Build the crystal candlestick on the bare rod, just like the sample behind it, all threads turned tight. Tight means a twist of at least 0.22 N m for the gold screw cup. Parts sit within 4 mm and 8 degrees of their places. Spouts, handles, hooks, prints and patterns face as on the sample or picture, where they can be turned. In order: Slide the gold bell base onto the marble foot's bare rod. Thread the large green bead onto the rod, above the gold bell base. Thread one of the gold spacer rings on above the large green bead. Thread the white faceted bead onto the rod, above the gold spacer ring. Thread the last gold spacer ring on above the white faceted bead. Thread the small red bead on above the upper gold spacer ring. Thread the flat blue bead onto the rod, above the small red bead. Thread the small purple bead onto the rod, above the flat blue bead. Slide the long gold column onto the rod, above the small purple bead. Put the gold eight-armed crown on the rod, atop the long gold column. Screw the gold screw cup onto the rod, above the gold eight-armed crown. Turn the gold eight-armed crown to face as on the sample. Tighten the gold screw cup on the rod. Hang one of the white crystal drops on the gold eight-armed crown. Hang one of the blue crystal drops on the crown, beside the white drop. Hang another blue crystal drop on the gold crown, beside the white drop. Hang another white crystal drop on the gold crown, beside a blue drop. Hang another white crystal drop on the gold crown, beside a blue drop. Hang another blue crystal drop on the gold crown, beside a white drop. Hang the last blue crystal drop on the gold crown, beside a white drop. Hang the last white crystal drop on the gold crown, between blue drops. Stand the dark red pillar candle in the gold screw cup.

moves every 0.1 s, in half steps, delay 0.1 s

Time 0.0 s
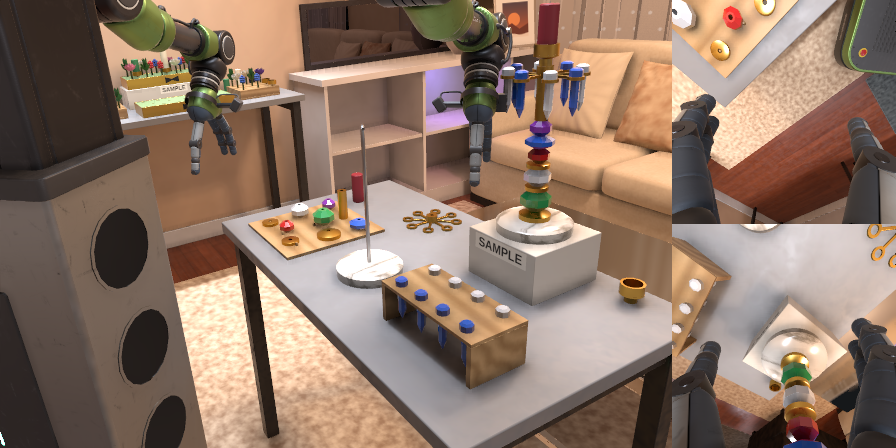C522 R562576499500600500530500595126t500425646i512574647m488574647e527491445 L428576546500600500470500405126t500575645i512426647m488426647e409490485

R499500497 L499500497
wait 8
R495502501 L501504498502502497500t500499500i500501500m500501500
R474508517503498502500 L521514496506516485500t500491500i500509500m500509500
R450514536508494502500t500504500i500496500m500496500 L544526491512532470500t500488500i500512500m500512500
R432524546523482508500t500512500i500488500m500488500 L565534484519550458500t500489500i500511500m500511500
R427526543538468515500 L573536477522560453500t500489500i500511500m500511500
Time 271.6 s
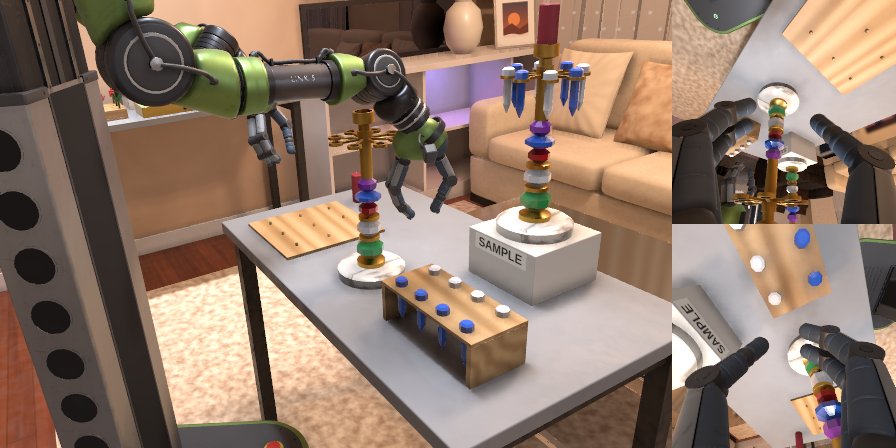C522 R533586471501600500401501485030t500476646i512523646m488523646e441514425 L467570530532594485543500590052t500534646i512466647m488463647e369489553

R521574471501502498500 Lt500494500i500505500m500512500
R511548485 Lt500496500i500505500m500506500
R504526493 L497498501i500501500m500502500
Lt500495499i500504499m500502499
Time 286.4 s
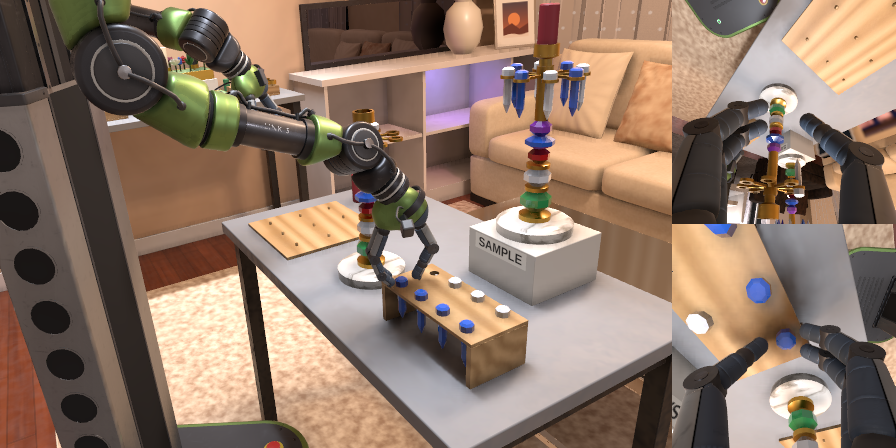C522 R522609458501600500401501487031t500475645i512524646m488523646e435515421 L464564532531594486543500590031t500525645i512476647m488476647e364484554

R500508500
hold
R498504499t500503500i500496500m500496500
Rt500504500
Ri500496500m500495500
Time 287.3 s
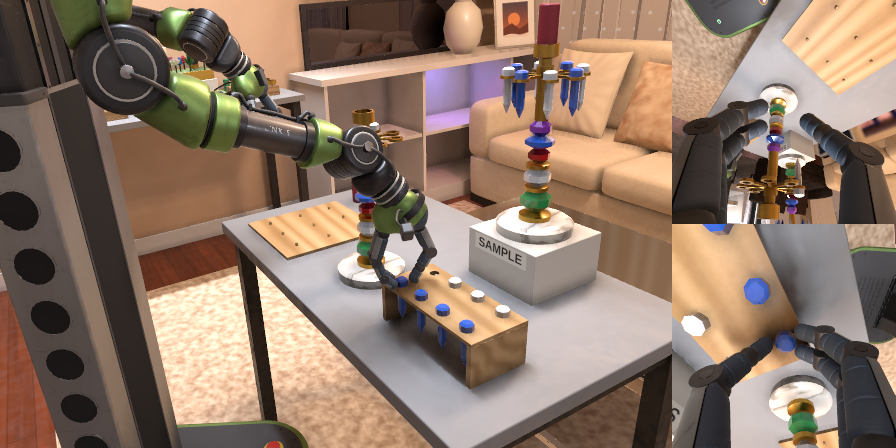C522 R522610458501600500401501487020t500481645i512518646m488517646e436515421 L464564532531594486543500590031t500525645i512476647m488476647e364484554

Rt500504500i500496500m500495500
Rt500499500i500496500m500501500
Rt500501499i500499499m500498499
Rt500506498i500497499m500495498
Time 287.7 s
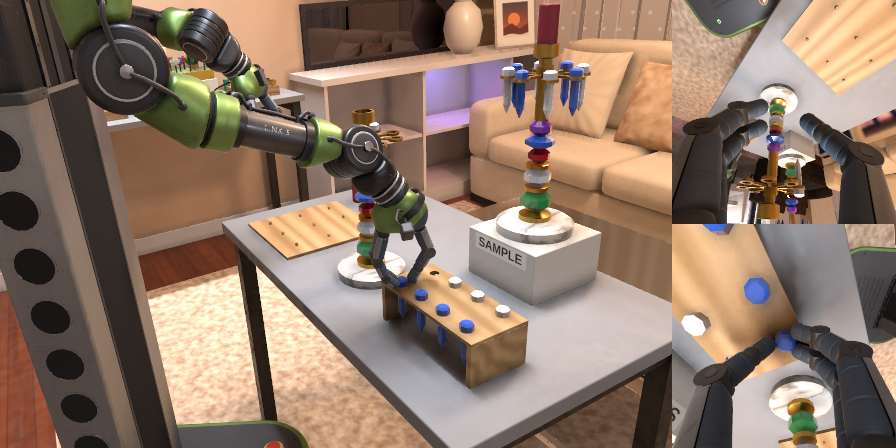C522 R522610458501600500401501486015t500483646i512515647m488515647e435515421 L464564532531594486543500590031t500525645i512476647m488476647e364484554

Rt500510497i500495498m500492498
Rt500508497i500496498m500494498
Rt500507498i500495498
Rm500494498
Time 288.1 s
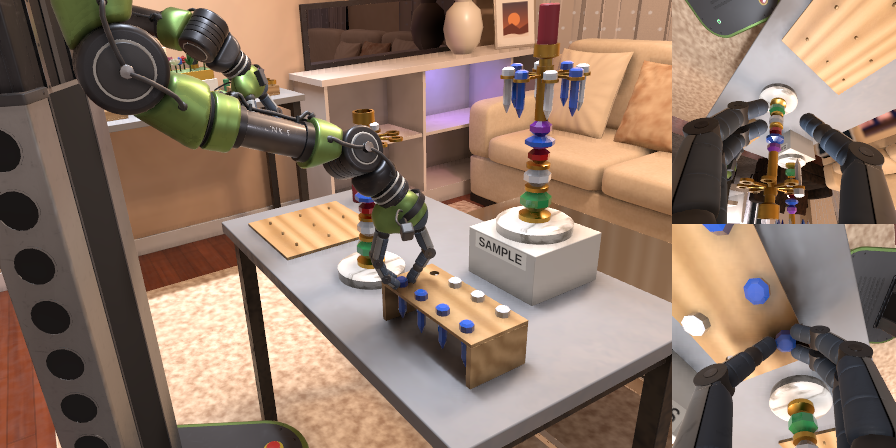C522 R522610458501600500401501487013t500484645i512515646m488514647e435515421 L464564532531594486543500590031t500525645i512476647m488476647e364484554

hold
Ri500494498
Rt500507497m500493497
hold
R500500500t500508497
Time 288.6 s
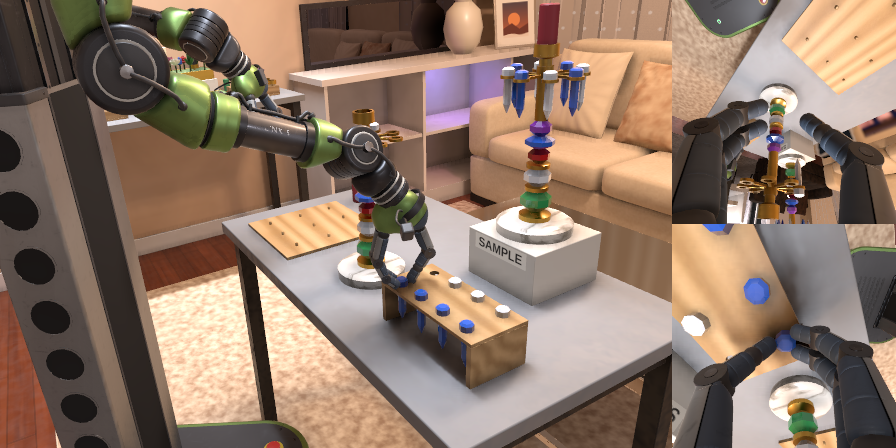C522 R522610458501600500401501487013t500484645i512515646m488514647e436515421 L464564532531594486543500590031t500525645i512476647m488476647e364484554

R500480500
R500452500i500494498
R500416500
R498388499i500493498m500492498
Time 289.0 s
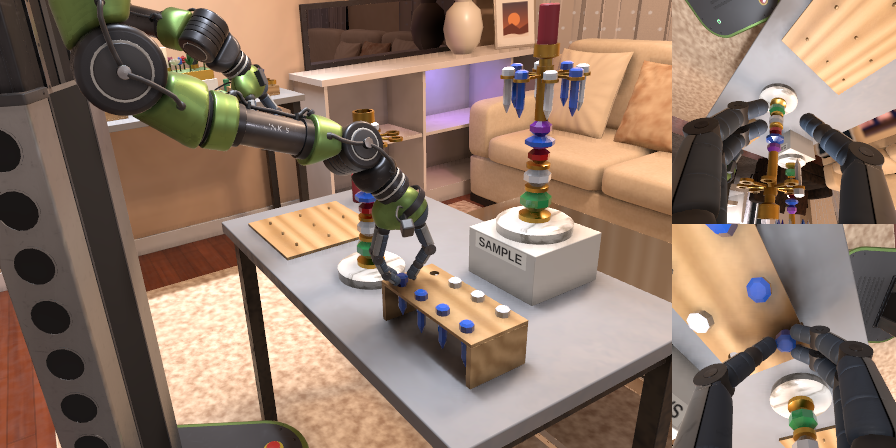C522 R522607458501600500401501487013t500484645i512515646m488514646e434515420 L464564532531594486543500590031t500525645i512476647m488476647e364484554

R494368499t500509497
R489360503500496500500m500492497
R476360509500494500500
R460364518500490500500
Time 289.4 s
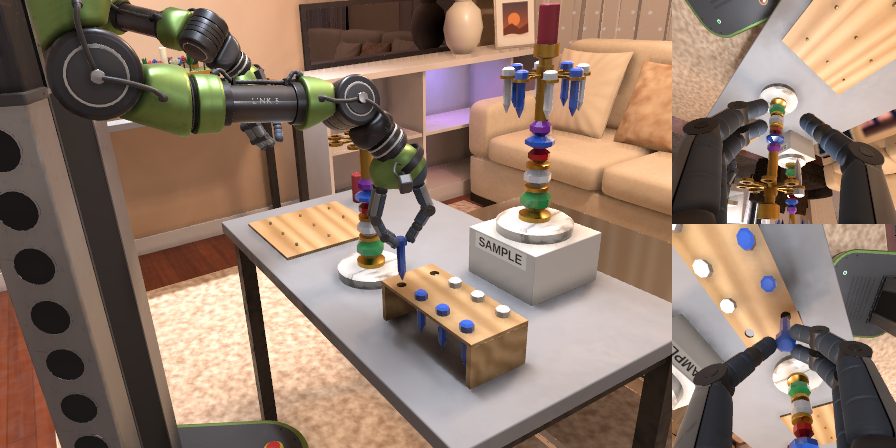C522 R522588458502600501401502486013t500484645i512514646m488514647e428515417 L464564531531594486543500590031t500525645i512476647m488476647e364484554

R438374527500490500500
R423384534500488500500
R411392539500488500500
R404398542499488502500
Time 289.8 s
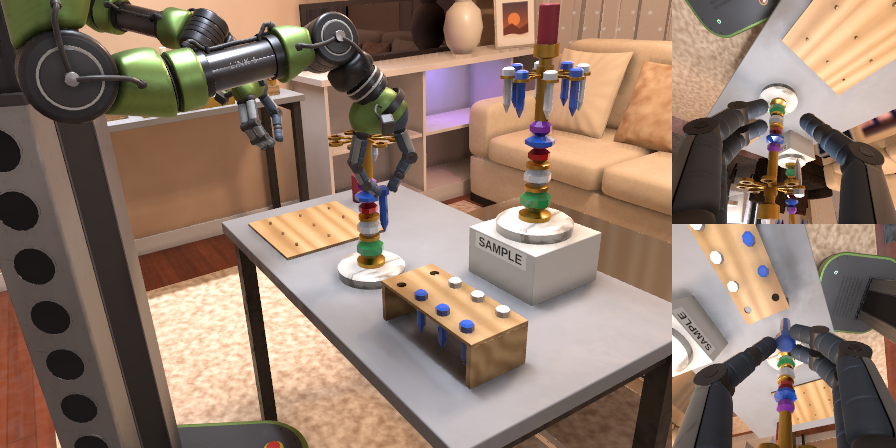C522 R514567462502600501402502481012t500484645i512514646m488514646e421515413 L464564532531594486543500590031t500525645i512476647m488476647e364484554

R398402545499488502500
R399406548501486503500
R408408560502486501500
R421410574502486501500
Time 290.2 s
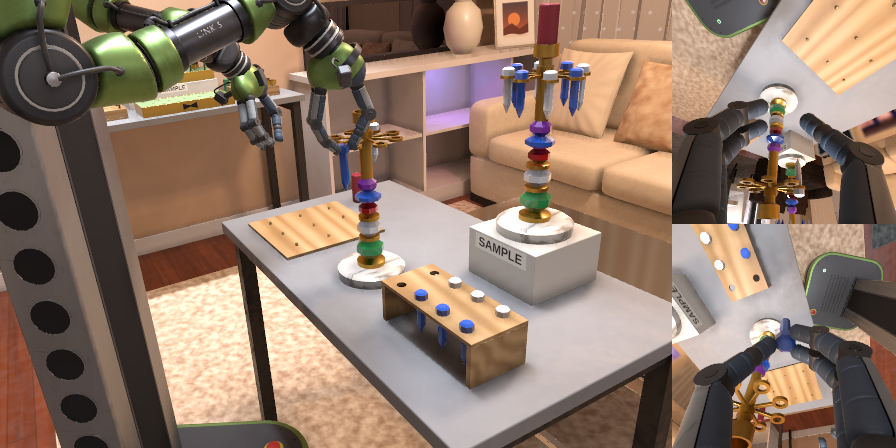C522 R498551469502600500403502474012t500484645i512514646m488514646e417514408 L464564531531594486543500590031t500525645i512476647m488476647e364484554

R447422596499486502500
R476436615499486502500
R510456628501488503500
R536474634501488503500
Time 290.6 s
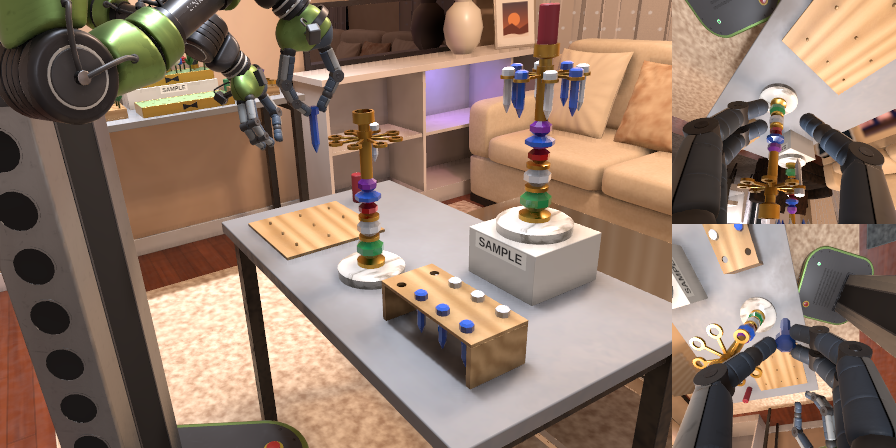C522 R489538482503600500406502467012t500484645i512514646m488514646e423515411 L463564531531594486543499590031t500525645i512476647m488476647e364484554

R554486635502488501500
R563494631500488500500
R562502621501490498500
R557508609501492498500
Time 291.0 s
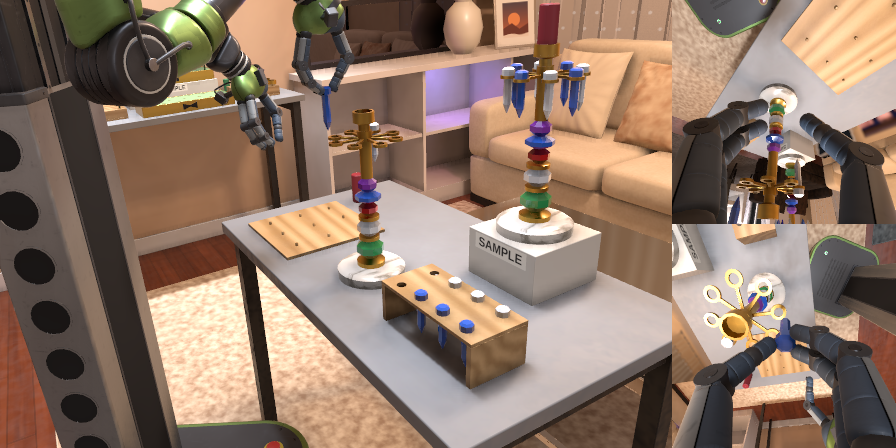C522 R496534503502600500408502461012t500484645i512514646m488514646e435514429 L464564532531594486543500590031t500525645i512476647m488476647e364484554

R545516586503494499500
R534522561
R520518534
hold
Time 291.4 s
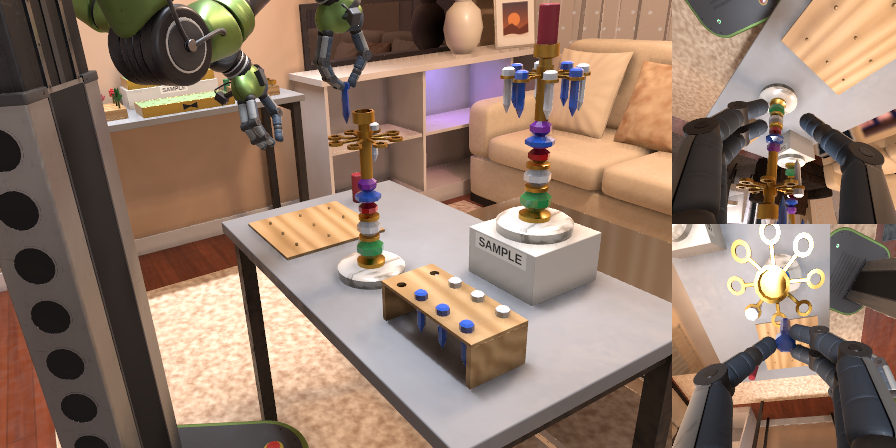C522 R504536518502600500410502457012t500484645i512514646m488514646e443511442 L464564532531594486543500590031t500525645i512476647m488476647e364484554

R502506504
hold
hold
hold
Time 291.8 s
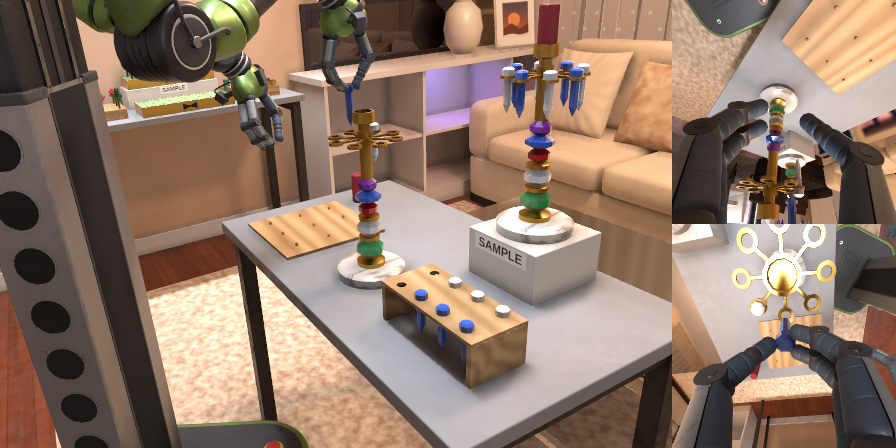C522 R505538520502600501410502457012t500484645i512514646m488514646e444510443 L464564532531594486543500590031t500525645i512476647m488476647e364484555

R499508497
R499514497500498500500
R499530497
R499546497
R499564497500500500500
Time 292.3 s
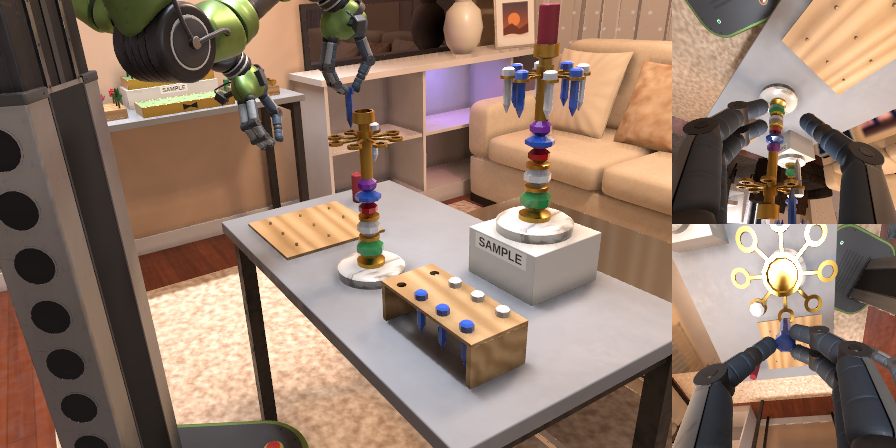C522 R505539520502600501410502457012t500484645i512514646m488514646e444510442 L464564532531594485543500590031t500525645i512476647m488476647e364484554

R499576497
R499572497
R498562499
R498548499
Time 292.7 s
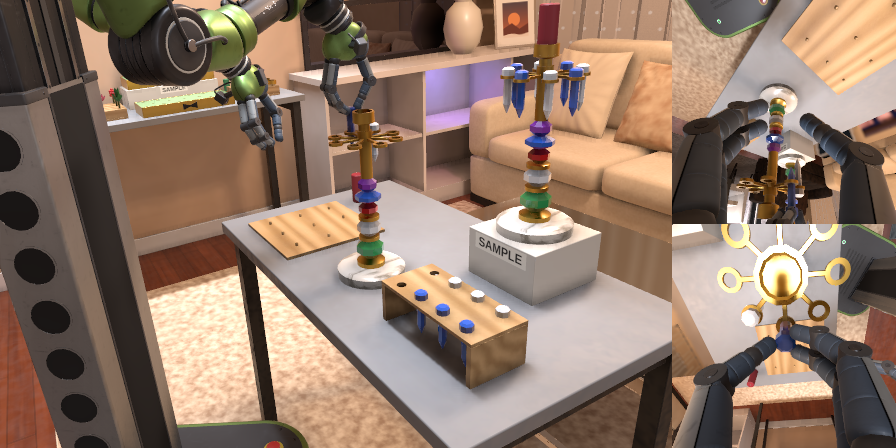C522 R505550520502600501410502457012t500484645i512514646m488514646e443511441 L464564532531594486543500590031t500525645i512476647m488476647e364484554

R498536499500500500500t500507498i500494498m500494498
R499522497t500502499i500498499m500498499
R499512497t500499500i500501500m500501500
Rt500498500i500502500m500502500
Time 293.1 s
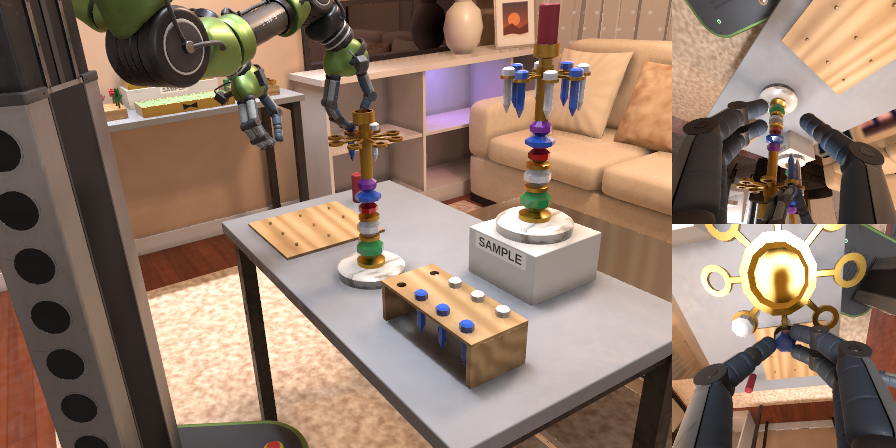C522 R505556521502600501410502457013t500484645i512514646m488514646e442511440 L464564532531594486543500590031t500525645i512476647m488476647e364484554

Rt500497500i500504500m500503500
Rt500496500i500504500m500504500
Rt500496500i500505500m500506500
hold
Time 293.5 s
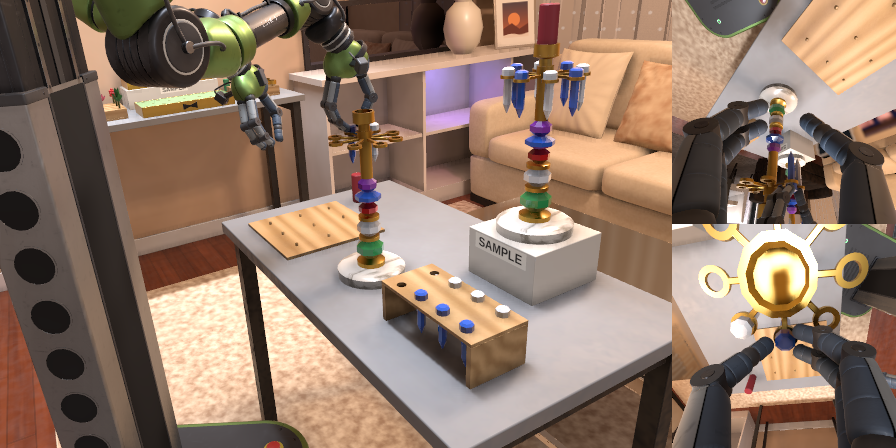C522 R505556520502600501410502457020t500480645i512518646m488517647e442511440 L464564532531594486543500590031t500525645i512476647m488476647e364484554

hold
hold
hold
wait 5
R498470496
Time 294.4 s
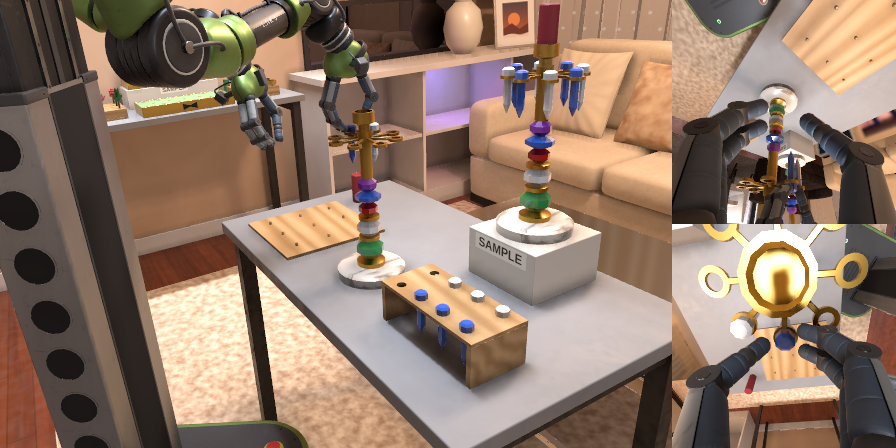C522 R505556520502600501410502457027t500478645i512521646m488522647e442511440 L464564532531594486543500590031t500525645i512476647m488476647e364484554

R499436495t500498500i500502500m500502500
R498398487500502500500
R498382476500506500500
R496392442500508500500
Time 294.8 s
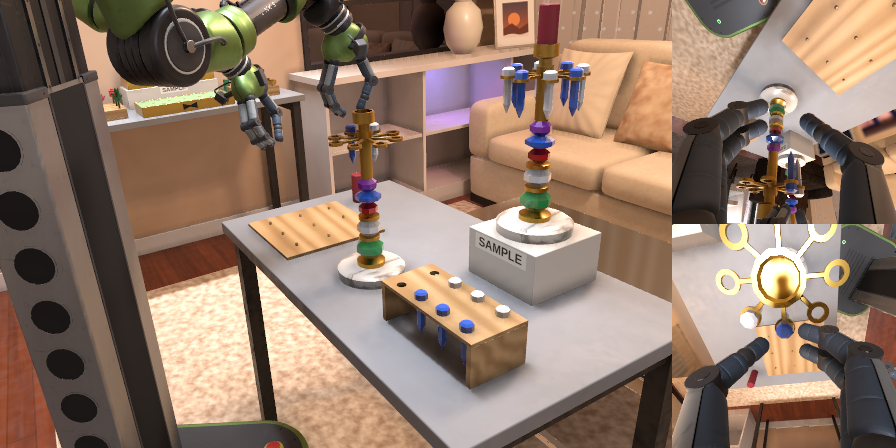C522 R505546519502600501410502457030t500476645i512523646m488523647e442511440 L464564532531594485543500590031t500525645i512476647m488476647e364484554

R494422409500510500500
R493476383499512502500
R492524369499514502500
R492560369499514502500
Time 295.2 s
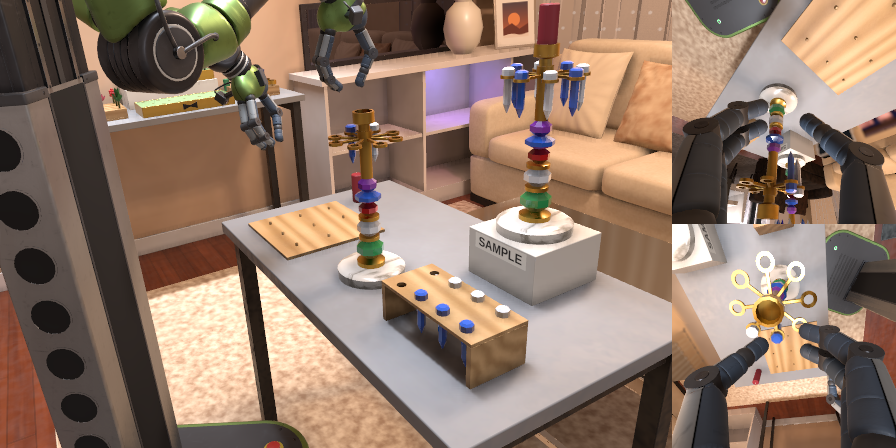C522 R504535506502600501407502462030t500476645i512523646m488523647e441512436 L464564532531594485543500590031t500525645i512476647m488476647e364484554

R495580372500516500500
R501592378500516500500
R510600386498516499500
R529608406498516499500
